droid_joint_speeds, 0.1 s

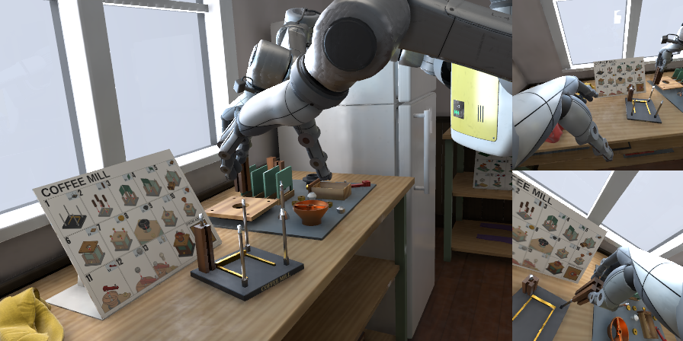R joints 101 37 -93 107 75 -97 137, 655 -60 276, -1 -1 -100, 67 -74 0, 21, tips 16 32 134, 26 70 135, 7 70 135, -11 46 60. L joints 22 80 0 105 110 -67 12, 582 420 341, -9 -51 -86, -94 33 -10, 104, tips 9 10 133, 25 -112 135, 6 -113 135, -11 -113 131. Torso joints 751. Base. Camera 612 1021 473, 1 -97 -23, -100 1 -8

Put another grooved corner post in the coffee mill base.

[-0.03, -0.03, 0.00, 0.01, -0.02, -0.01, 0.04, 0.94, 0.000, 0.000, 0.000, 0.000, 0.000, 0.000, 0.000, 0.000, 0.000, 0.000, 0.000, 0.000, -0.01, 0.00, 0.01, 0.00, 0.01, 0.00, -0.01, 0.00, 0.000, 0.000, 0.000, 0.000, 0.000, 0.000, 0.000, 0.000, 0.000, 0.000, 0.000, 0.000, 0.000, 0.000, 0.000, 0.00]
